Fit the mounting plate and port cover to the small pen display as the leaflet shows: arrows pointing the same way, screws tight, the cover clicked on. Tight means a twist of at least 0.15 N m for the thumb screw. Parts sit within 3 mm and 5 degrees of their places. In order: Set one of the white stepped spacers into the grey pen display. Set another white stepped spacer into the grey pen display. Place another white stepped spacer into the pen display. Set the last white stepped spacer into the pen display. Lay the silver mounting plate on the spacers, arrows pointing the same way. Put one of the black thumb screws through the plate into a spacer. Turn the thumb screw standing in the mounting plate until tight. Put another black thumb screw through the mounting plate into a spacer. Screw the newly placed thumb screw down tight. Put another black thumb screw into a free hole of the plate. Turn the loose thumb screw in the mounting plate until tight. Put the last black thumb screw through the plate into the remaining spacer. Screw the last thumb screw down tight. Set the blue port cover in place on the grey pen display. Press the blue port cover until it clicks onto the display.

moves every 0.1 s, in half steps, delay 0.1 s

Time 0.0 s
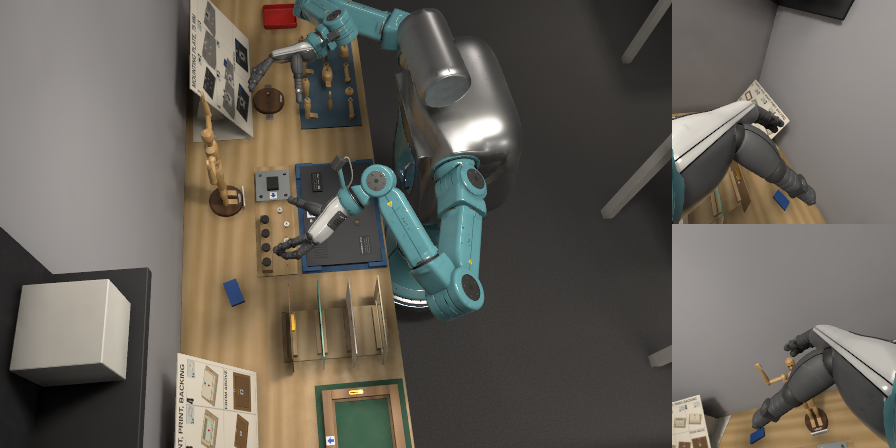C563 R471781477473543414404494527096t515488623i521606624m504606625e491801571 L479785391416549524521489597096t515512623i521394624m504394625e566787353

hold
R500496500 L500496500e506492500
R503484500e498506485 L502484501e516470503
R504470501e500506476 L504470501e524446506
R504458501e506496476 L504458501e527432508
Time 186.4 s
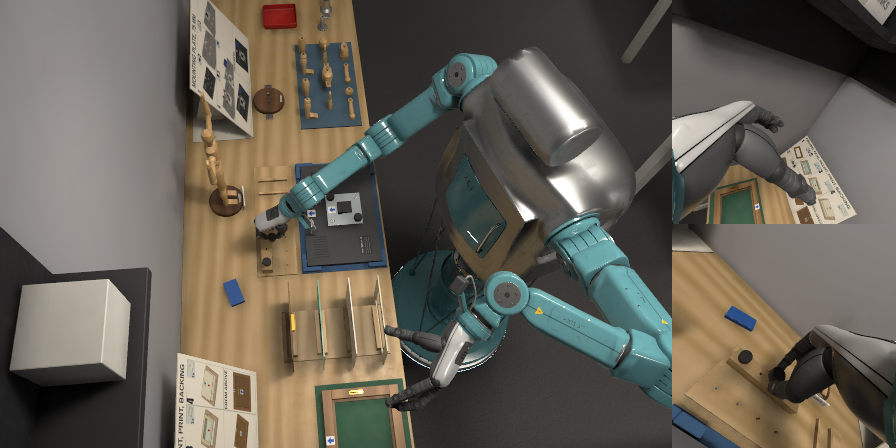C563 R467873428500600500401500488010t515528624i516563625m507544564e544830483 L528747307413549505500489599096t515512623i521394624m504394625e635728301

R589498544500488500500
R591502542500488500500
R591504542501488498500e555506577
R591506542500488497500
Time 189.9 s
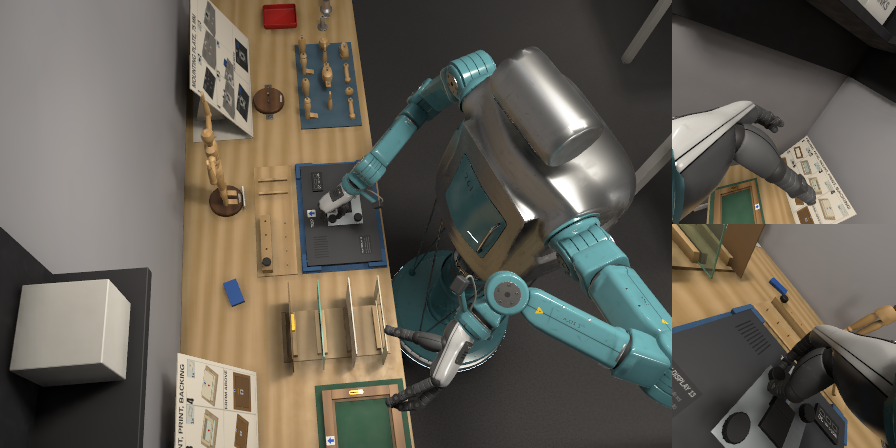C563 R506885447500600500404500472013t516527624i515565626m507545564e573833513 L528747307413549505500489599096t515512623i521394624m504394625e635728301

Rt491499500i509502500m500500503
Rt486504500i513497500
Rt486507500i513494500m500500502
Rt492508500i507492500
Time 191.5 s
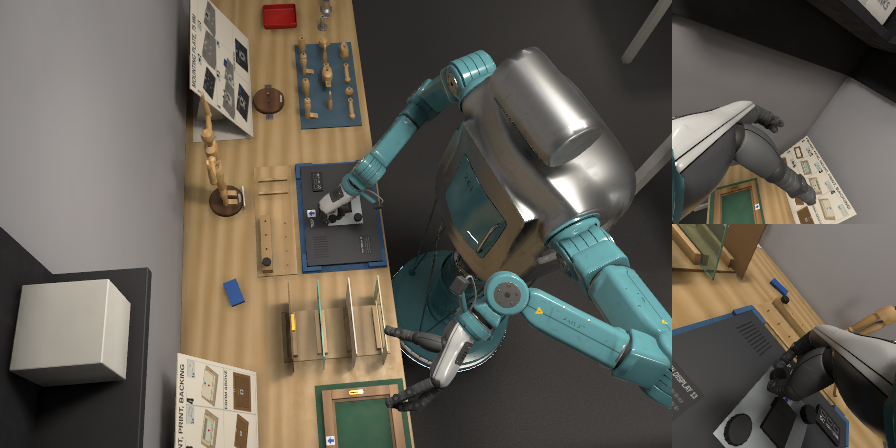C563 R506885446501600500404501471009t517529625i517562626m507545569e573833513 L528747307413549505500489599096t515512623i521394624m504394625e635728301

Rt499498499i498503500
Rt497495499i499505500
Rt495495500i501505500
Rt491498500i506502500
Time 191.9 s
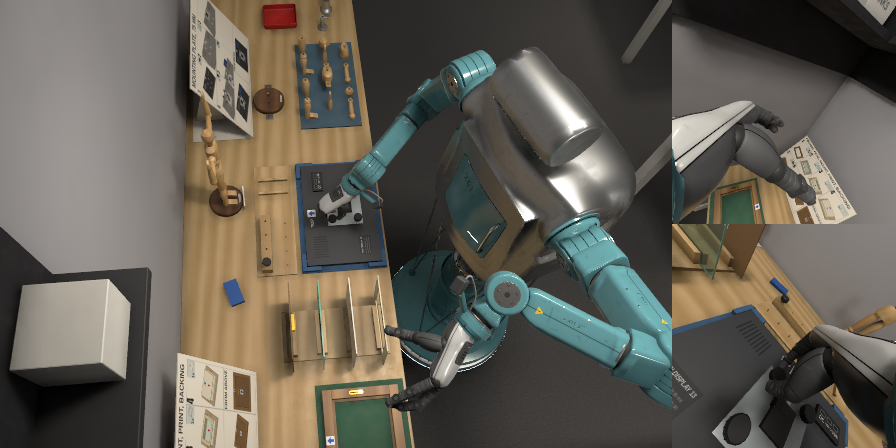C563 R506885447501600500404501472015t516525624i515566626m507545569e572833513 L528747307413549505500489599096t515512623i521394624m504394625e635728301

Rt487502500i512498500
Rt486506500i514494500
Rt490508500i510493500
Rt496510499i502491499
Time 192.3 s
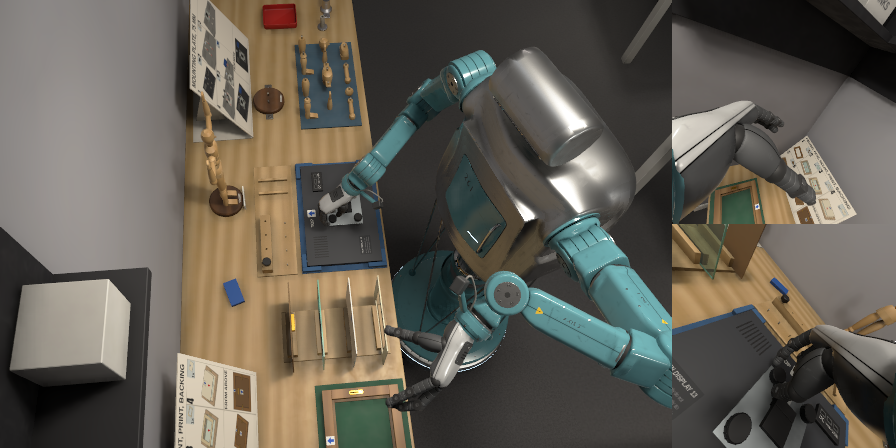C563 R506885446501600500404501472010t506529625i530562626m507545569e573833513 L528747307413549505500489599096t515512623i521394624m504394625e635728301

Rt502513498i495488497
Rt506515497i492486496
Rt508511498i494490497
hold
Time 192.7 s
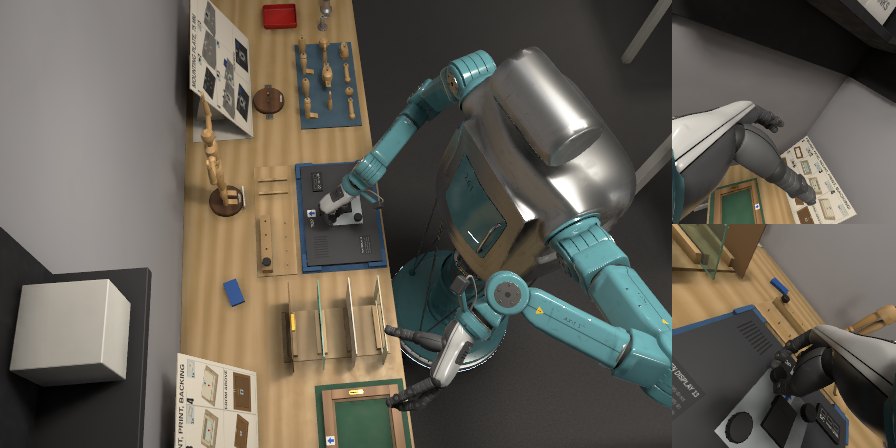C563 R506885446501600500404501472004t506532625i527557626m507545569e573833513 L528747307413549505500489599096t515512623i521394624m504394625e635728301

Rt509511497i495491496
Rt509512496i494491495
Rt509512496i493490495
R496500505502500501500t509513495
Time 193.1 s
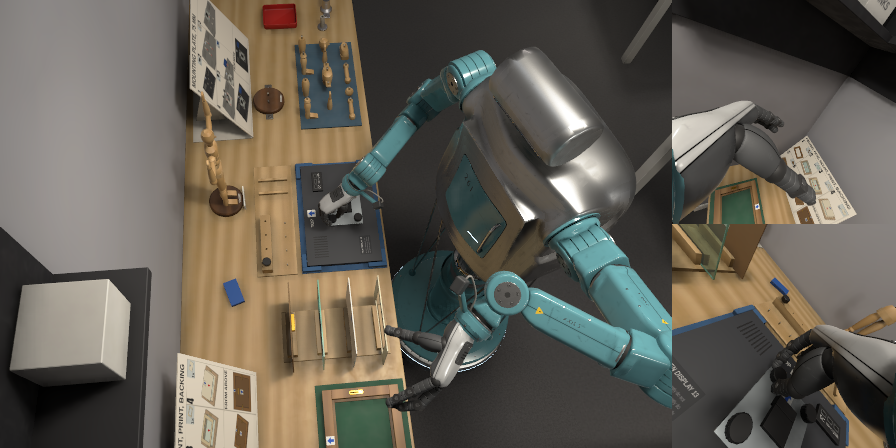C563 R506885446501600500404501471008t511530625i523560626m507545569e573833513 L528747307413549505500489599096t515512623i521394624m504394625e635728301

Rt508514495i495488496
Rt506515495i496488496
R499500504i497487496
Rt498499500i497502500
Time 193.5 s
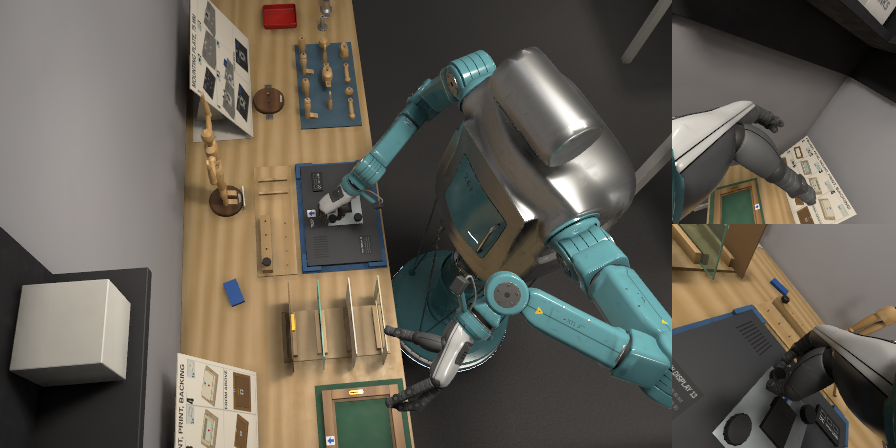C563 R506885446500600500404500471009t519529625i516562626m507545569e573833513 L528747307413549505500489599096t515512623i521394624m504394625e635728301

Rt497496500i499505500
Rt496495500i500505500
Rt493497500i504503500
Rt489501499i510500500
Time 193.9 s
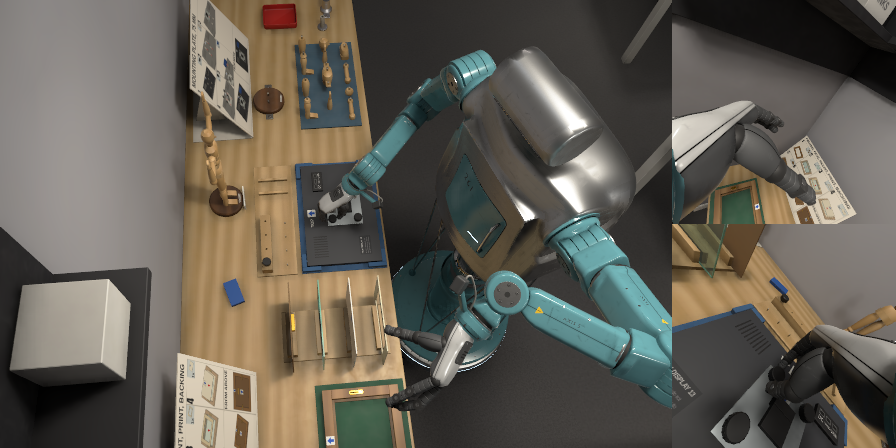C563 R506885447500600500404501471016t515524625i516567626m507545569e573833513 L528747307413549505500489599096t515512623i521394624m504394625e635728301

Rt485505500i513496500
Rt487507500i512493500
Rt493509499i505492499
Rt500512498i498489498
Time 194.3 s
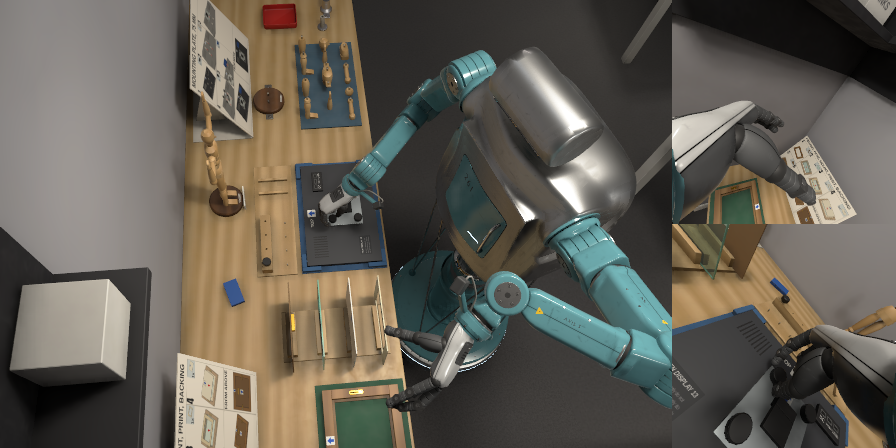C563 R506885446501600500404501471008t505530626i531561626m507545569e573833513 L528747307413549505500489599096t515512623i521394624m504394625e635728301

Rt505515497i493486496
Rt508511498
Ri494490497
Rt508511497i494491496
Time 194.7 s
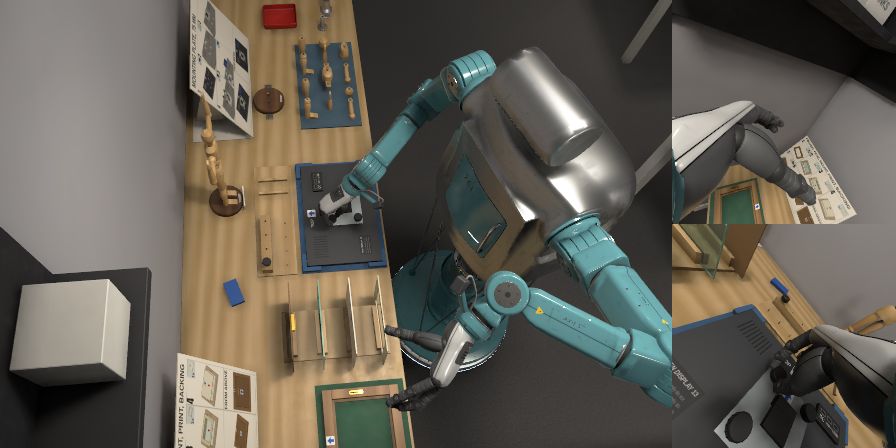C563 R506885446501600500404501471004t507531626i528557626m507545569e573833513 L528747307413549505500489599096t515512623i521394624m504394625e635728301

Rt508511497i493491496
Rt509512496
Rt509513495i494489495
Rt508514495i495488495
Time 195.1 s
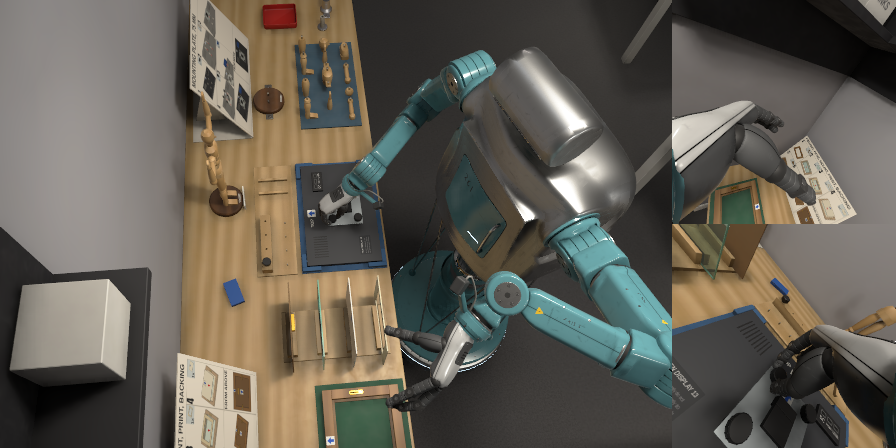C563 R506885446501600500404501471008t513529625i523561626m507545569e573833513 L528747307413549505500489599096t515512623i521394624m504394625e635728301

Rt507515495i495488495
hold
Rt499500499i497501500
Rt498497499i499503500
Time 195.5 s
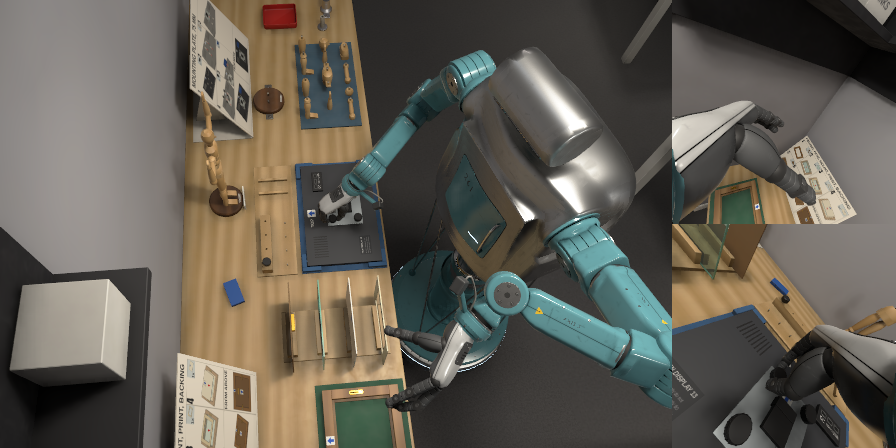C563 R506885446501600500404501471010t519529625i516563626m507545569e573833513 L528747307413549505500489599096t515512623i521394624m504394625e635728301

Rt497495499i499505500
Rt496497500i502504500
Rt491499500i507501500
Rt486503500i512497500
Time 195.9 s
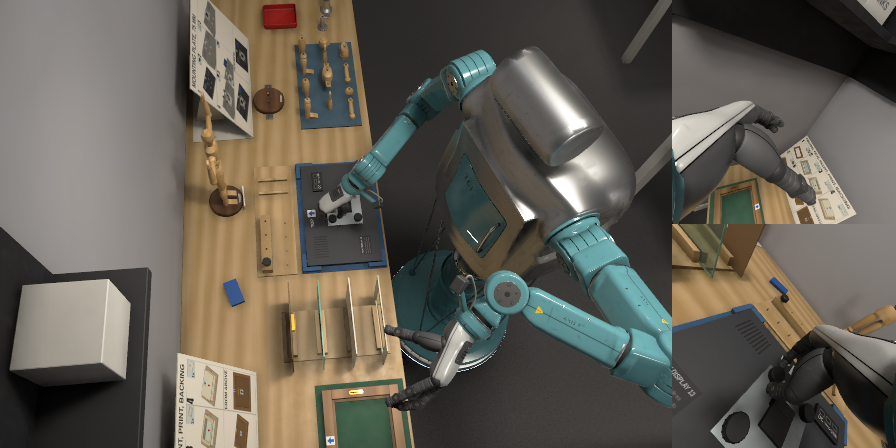C563 R506885447501600500404501471017t513524624i518568626m507545569e573833513 L528747307413549505500489599096t515512623i521394624m504394625e635728301

Rt485507500i513493500
Rt490508500i508493500
Rt497511499i501490499
Rt503514498i494487497
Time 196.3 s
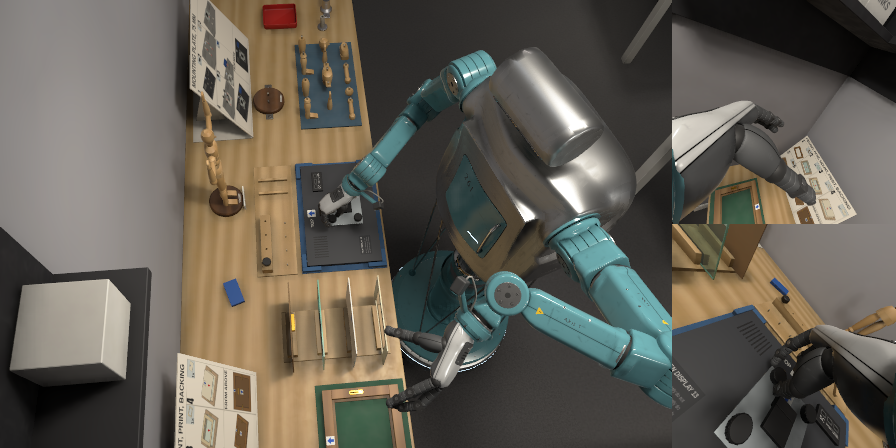C563 R506885446501600500404501471006t505530626i530559626m507545569e573833513 L528747307413549505500489599096t515512623i521394624m504394625e635728301

Rt506516497i492486496
Rt508511498i494490497
Ri495491496
Rt509511497i495491496
